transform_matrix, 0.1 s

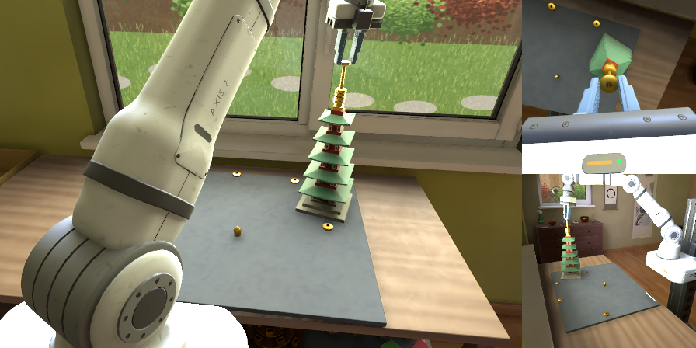R 673 -284 428, 15 5 -99, 33 -94 0, 25. Base. Camera -159 -167 600, 86 7 -51, 10 -99 2
matrix: 0.933 0.329 0.149 0.673 0.324 -0.944 0.055 -0.284 0.159 -0.003 -0.987 0.428; gripper: 0.025
base: 0.000 0.000 0.000

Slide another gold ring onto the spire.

matrix: 0.933 0.328 0.150 0.674 0.324 -0.945 0.054 -0.284 0.159 -0.002 -0.987 0.414; gripper: 0.020
